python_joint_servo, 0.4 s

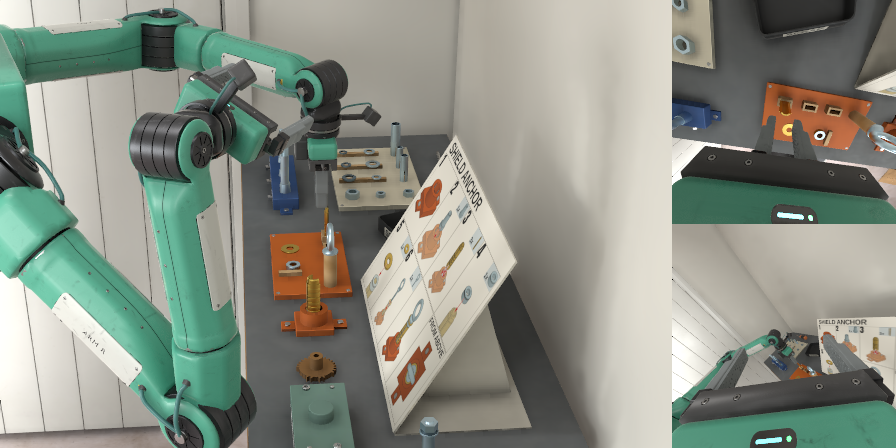R joints 38 34 41 135 -87 98 29, 415 -362 455, 75 65 -7, 57 -71 -42, 110. L joints 85 18 -88 81 -95 90 45, 646 36 101, 0 0 -100, -30 -96 0, 24. Torso joints 587. Camera -7 -1615 951, 34 82 -45, 92 -38 0
right.servo_j([0.661, 0.602, 0.723, 2.359, -1.514, 1.707, 0.510])
right.gripper.move(0.110)
left.servo_j([1.486, 0.320, -1.536, 1.414, -1.650, 1.564, 0.792])
left.gripper.move(0.024)
torso.move(0.587)

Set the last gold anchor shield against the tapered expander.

left.servo_j([1.472, 0.316, -1.544, 1.404, -1.662, 1.549, 0.789])
